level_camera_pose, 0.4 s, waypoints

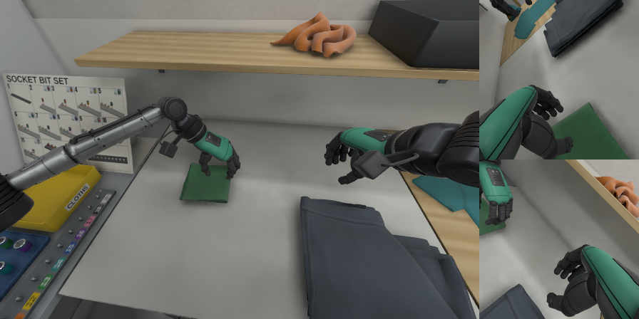R 203 311 275, -3 99 16, -21 -17 96, 32, tips 15 23 125, 21 70 125, 4 71 125, -13 71 122, -27 72 110. L -69 423 364, -10 99 4, -99 -10 6, 44, tips 15 -17 124, 21 -77 125, 4 -77 126, -13 -77 122, -28 -79 109. Base. Head 8 38. Camera 1295, -1 71 70, 100 2 0
R551578319497599516479483596032t500500500i500500500m500500500r500500500l500500500 L483606341490599504401490506044t500500500i500500500m500500500r500500500l500500500 B500500500 E500500

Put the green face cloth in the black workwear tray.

Rt500500499i500499500m500500499 L488618343484599506402483506044t500501500i500501500m500501500
